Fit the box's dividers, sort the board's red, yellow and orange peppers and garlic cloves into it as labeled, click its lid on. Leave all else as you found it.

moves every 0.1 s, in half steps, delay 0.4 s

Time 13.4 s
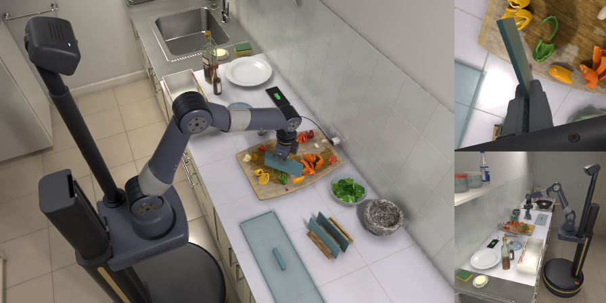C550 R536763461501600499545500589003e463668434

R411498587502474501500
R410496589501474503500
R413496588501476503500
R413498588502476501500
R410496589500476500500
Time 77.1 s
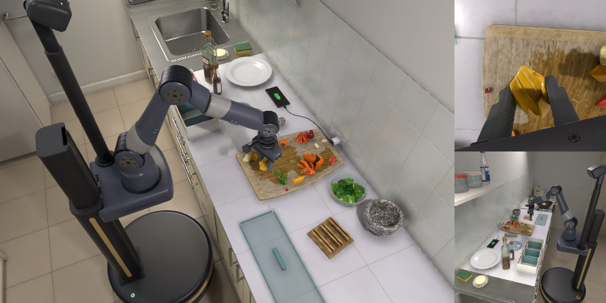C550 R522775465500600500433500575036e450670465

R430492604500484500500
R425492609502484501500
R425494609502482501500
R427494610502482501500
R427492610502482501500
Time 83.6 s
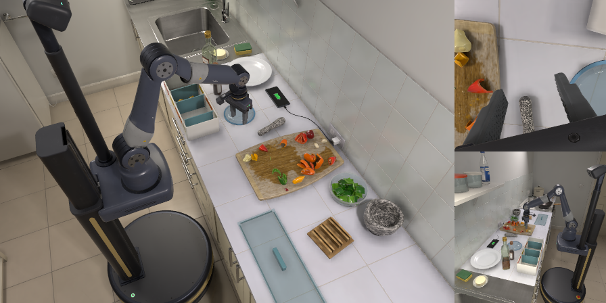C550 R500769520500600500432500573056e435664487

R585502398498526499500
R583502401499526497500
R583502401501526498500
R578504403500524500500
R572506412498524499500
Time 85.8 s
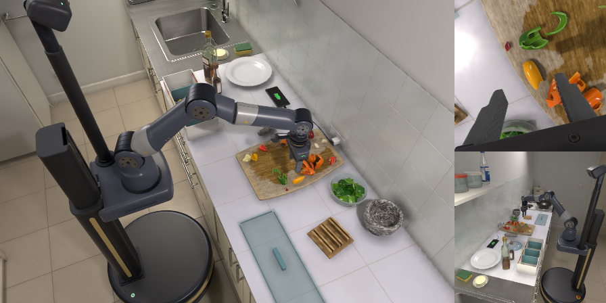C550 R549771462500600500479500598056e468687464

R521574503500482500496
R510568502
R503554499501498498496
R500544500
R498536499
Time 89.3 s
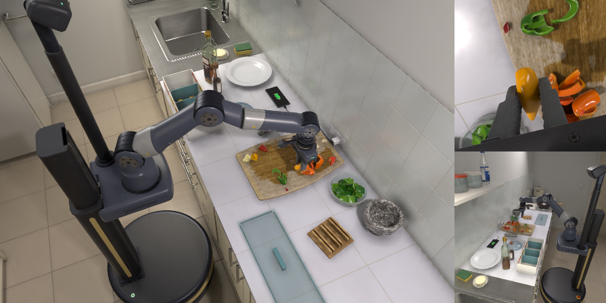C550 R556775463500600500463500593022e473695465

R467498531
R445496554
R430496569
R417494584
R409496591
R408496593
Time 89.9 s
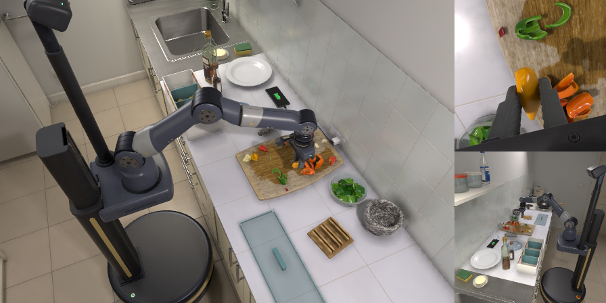C550 R551775468501600500463500593022e468688468

R408496593
R409494591
R410496589
R409496591
R408496593
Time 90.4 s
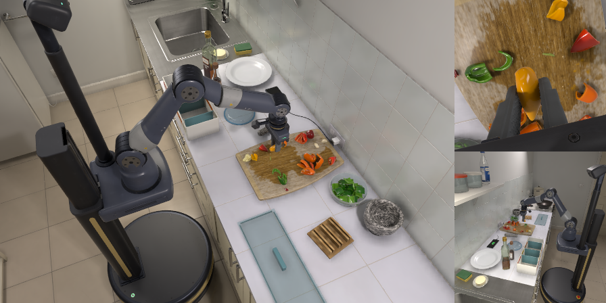C550 R529774492501600499463501593022e453674478

R409496591
R411496592504500502500
R411494592
R409494591
R409496591
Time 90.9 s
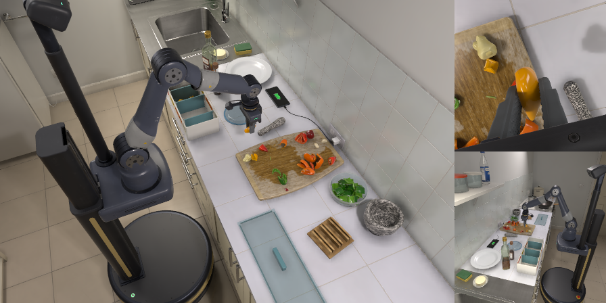C550 R507773514501600499463501593022e441667486

R411496592
R411496592
R411496592
R411496592
R413496593
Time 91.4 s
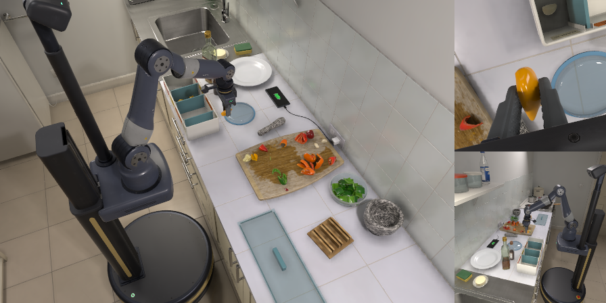C550 R480772542501600500463501593022e427664496

R411498592501498503500
R412500590
R420502583
R428502573
R446500553
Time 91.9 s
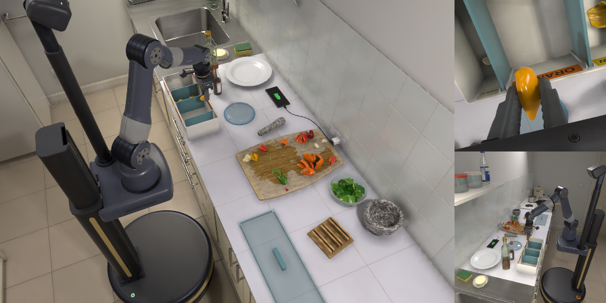C550 R458772565501600500463501593022e421666504

R465500535
R482500516
R494500504
R501498498
hold
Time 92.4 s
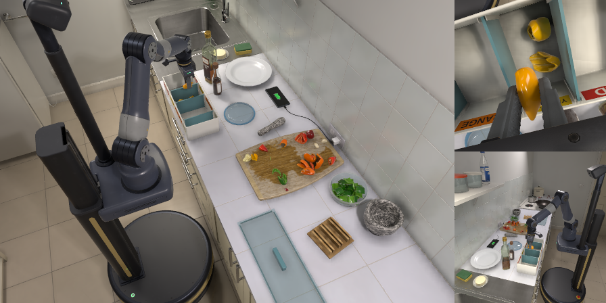C550 R438772586500600499462501593022e414671516

hold
hold
hold
R502500495
hold
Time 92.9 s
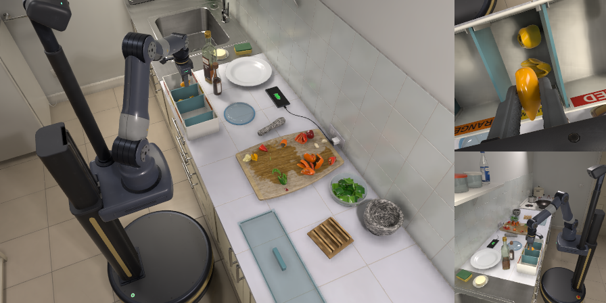C550 R436772589500600500462500593022e413671518

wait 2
R498516499
R500538500
R500562500
R501576498
R501572498
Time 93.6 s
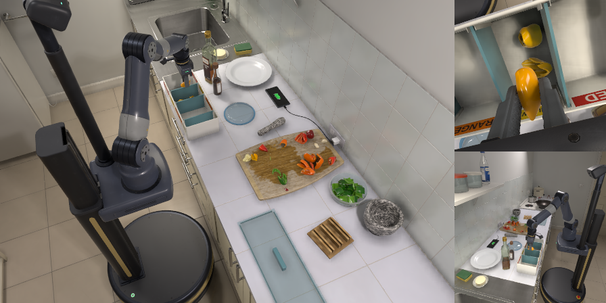C550 R436773588500600500462500593022e413671517

R501560498
R501548498
R499538497
R499520497
hold
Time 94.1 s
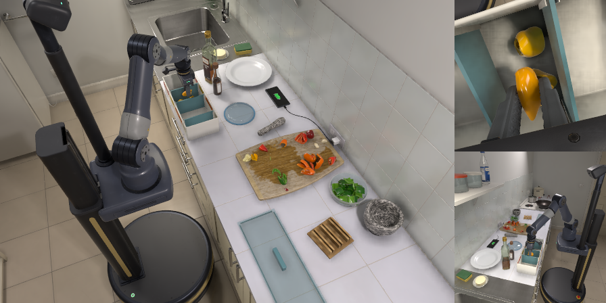C550 R436789588500600500462500593022e416677524

hold
R499500497500500500511
hold
hold
R500500500
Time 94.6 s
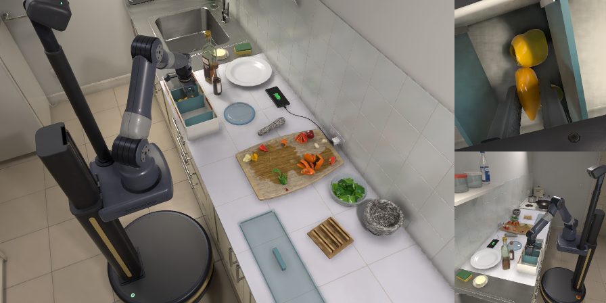C550 R436797588500600500462500593022e417681528

R501488498
R499468497
R499446497
R499430497
R504420491500502500522
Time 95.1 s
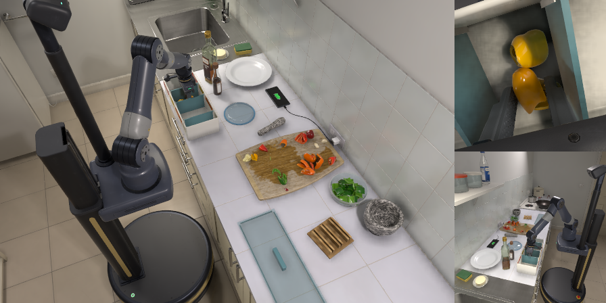C550 R436797589500600500462500593033e417681527

R513412480
R530424457500506500500
R551450431500510500500
R567472407500514500500
R574486397500516500500
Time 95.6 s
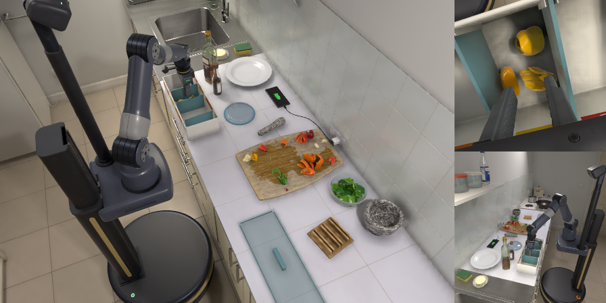C550 R436783588500600500463500593034e415674521

R576494394498514499500
R578496393498514499500
R578496394498514499500
R578498393500514500500
R578500394500514500500
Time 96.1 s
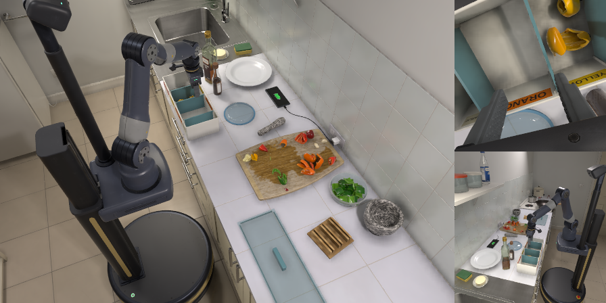C550 R451770569500600501472499596055e417665505

R580500393498512499500
R577500396498512499500
R578500393498514499500
R578502394499514497500
R578502394499514497500
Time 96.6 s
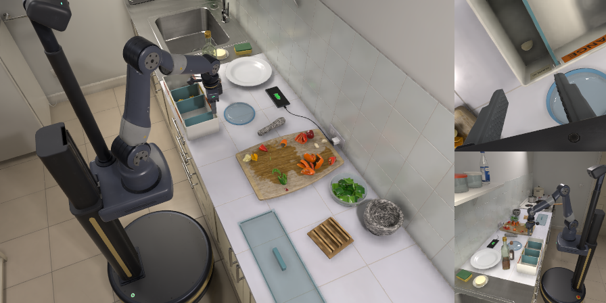C550 R474770538499600501486499599055e424661489

R576504398498514499500
R570504406498512499500
R557504425498510499500
R542502444498508499500
R523502469
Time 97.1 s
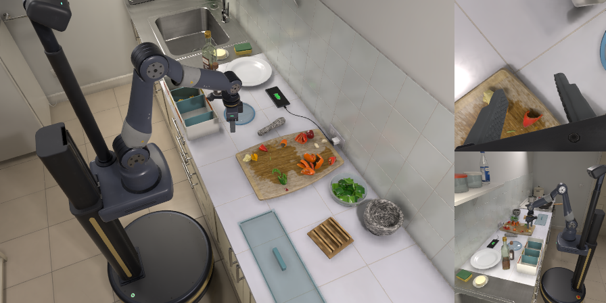C550 R493770513500600501498499600055e430661482

R508500488
hold
hold
hold
hold
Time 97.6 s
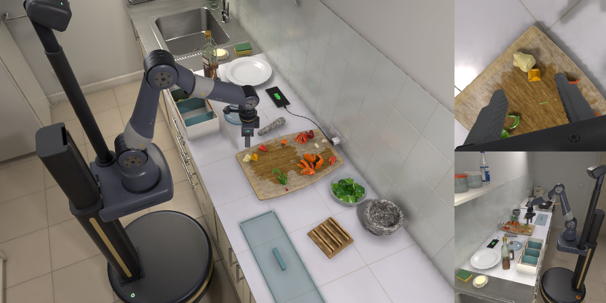C550 R506771495500600500506500600055e438664476

hold
R497500501
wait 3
R508514497500506500496
R519534497500514500500
R531556499500520500496
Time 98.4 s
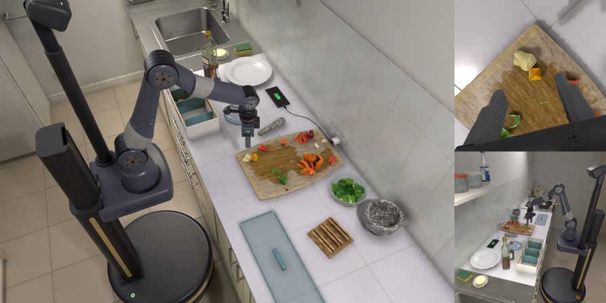C550 R506771495500600500506500600055e438664477

R536570498501524498500
R525574498501518498496
R513568499500508500500
R504558500500502500496
R500546500
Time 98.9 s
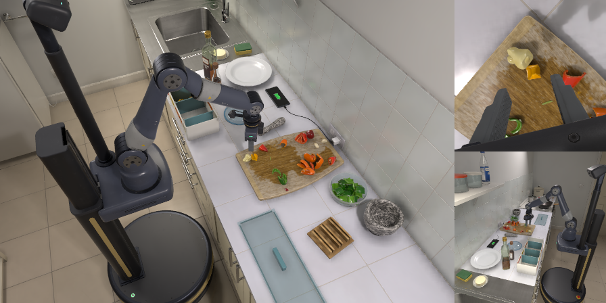C550 R511780495500600500517500599047e444668478

R498536499501500498497
R498528499
R498516499
hold
hold
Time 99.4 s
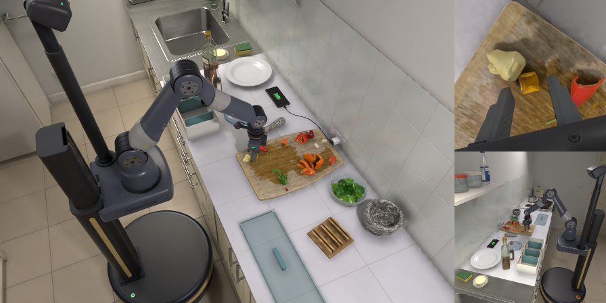C550 R514797495500600500523500597036e455676480

R499498497500500500496
hold
R498498499500500500496
hold
R500498500500500500496
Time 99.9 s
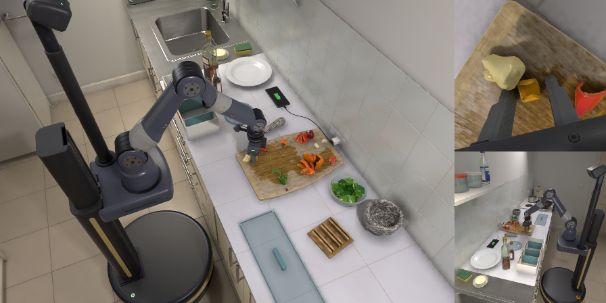C550 R514800495500600500523500597032e457678481

hold
R498500499500500500496
hold
R498500499500500500496
hold
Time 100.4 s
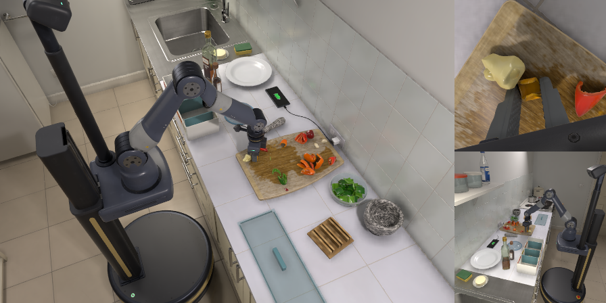C550 R514800495500600500523500597024e457678481

R499496497500500500496
R499484497
R498466499500500500506
R498446499
R498434499
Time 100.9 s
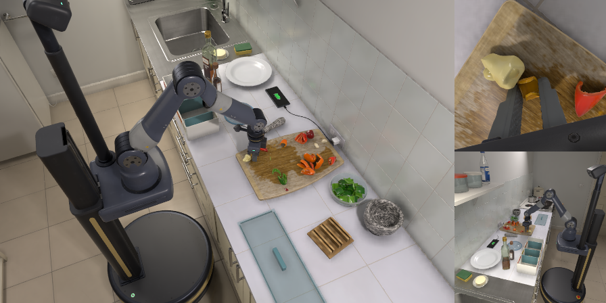C550 R514800495500600500523500597021e457678481

R496426498
R496426498
R498436499
R499454497
R499476497
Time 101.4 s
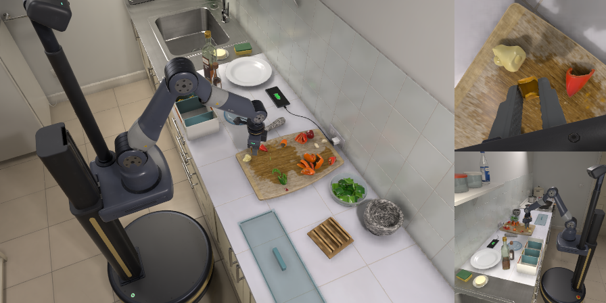C550 R514787495500600500523500597020e452673479

hold
hold
R486500516500498500500
R472498538500494500500
R455496561501488498500
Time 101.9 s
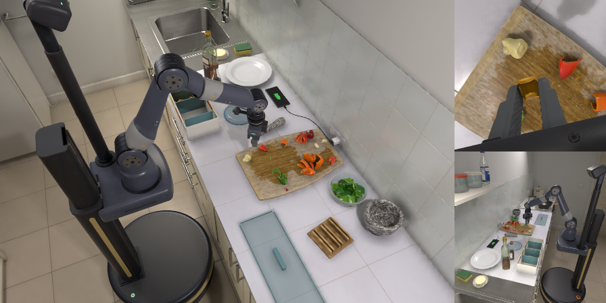C550 R514775494500600500523500597020e445668478

R442496581503484499500
R431494596502482501500
R425494605499482502500
R424494606500482500500
R424496606502480501500
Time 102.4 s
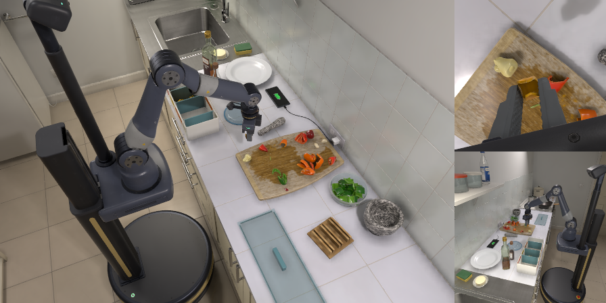C550 R507775504501600500517500599020e442667481

R424494606502480501500
R425494609502480501500
R427494605502482501500
R424496606502482501500
R427496605502482501500
